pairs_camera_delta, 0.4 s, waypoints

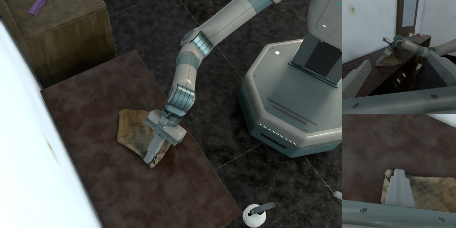R -77 153 1200, -43 79 44, -77 -58 28, 0. L 461 147 899, -85 -43 30, 50 -84 21, 128. Camera 1664, 1 -47 -88

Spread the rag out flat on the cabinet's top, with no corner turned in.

R: position x=+11 y=-32 z=-46 rotation rx=+0.1 ry=-0.4 rz=-0.8 grip=+36 | L: position x=+0 y=+0 z=+0
